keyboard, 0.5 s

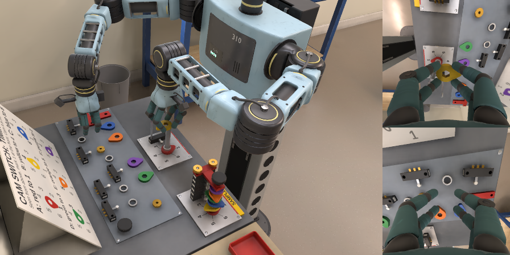R -251 820 921, 1 100 0, -41 0 91, 29, tips 19 -22 131, 19 23 131, -19 22 131, -19 -22 131. L -10 719 842, 0 100 -1, -82 -1 -57, 19, tips 19 18 130, 19 -18 130, -19 -18 131, -19 17 131. Camera 887, 6 65 75, 100 -9 0

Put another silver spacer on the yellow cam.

R> a2 f5 e1 L> d5 f5 w28 e1 x15
